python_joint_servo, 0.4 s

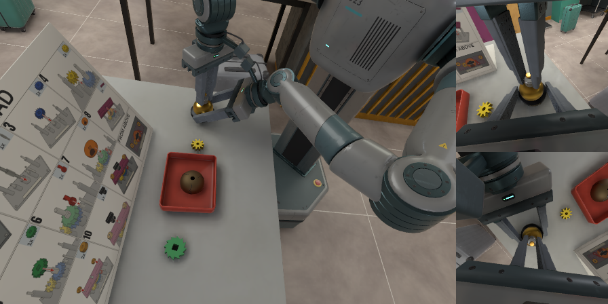R joints 115 44 -120 128 -83 70 168, 478 -217 67, 0 -1 -100, 100 -1 0, 22. L joints 81 9 -104 121 -152 55 -110, 477 -216 18, 34 -68 -65, -89 -45 0, 73. Torso joints 653. Base. Camera 856 138 553, -50 -30 -81, -69 71 16
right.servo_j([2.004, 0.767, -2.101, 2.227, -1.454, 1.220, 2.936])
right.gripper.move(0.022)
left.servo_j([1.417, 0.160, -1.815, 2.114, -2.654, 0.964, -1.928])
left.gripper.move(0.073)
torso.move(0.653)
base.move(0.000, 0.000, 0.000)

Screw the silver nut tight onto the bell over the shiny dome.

right.servo_j([2.002, 0.764, -2.102, 2.224, -1.453, 1.217, 2.985])
right.gripper.move(0.012)
left.servo_j([1.417, 0.160, -1.815, 2.114, -2.655, 0.965, -1.927])
left.gripper.move(0.063)
